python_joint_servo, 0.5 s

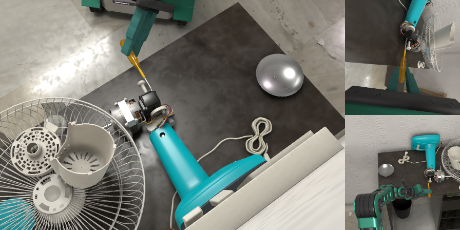R joints -49 41 -15 105 34 5 -23, 945 181 54, 73 -29 -62, 44 -50 74, 20. Camera 1404 372 901, -34 -6 -94, -17 98 0
arm.servo_j([-0.860, 0.710, -0.269, 1.833, 0.598, 0.085, -0.401])
arm.gripper.move(0.020)

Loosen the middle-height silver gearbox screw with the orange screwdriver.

arm.servo_j([-0.344, 0.598, -0.078, 1.670, -0.138, 0.479, -0.338])
arm.gripper.move(0.000)
